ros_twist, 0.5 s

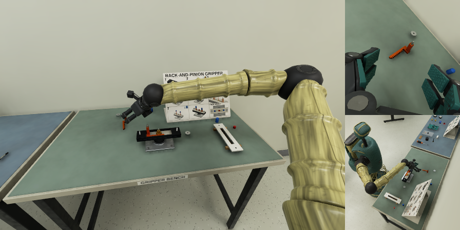R 762 24 125, 62 42 -66, 62 -78 8, 90. Head -14 32. Camera 137 -23 488, 82 -21 -53, -24 -97 0

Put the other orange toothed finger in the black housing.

twist: {linear: {x: 0.088, y: 0.047, z: -0.007}, angular: {x: -0.11, y: 0.10, z: 0.69}}
gripper: {position: 0.090}
head: {pan: 0.00, tilt: 0.00}
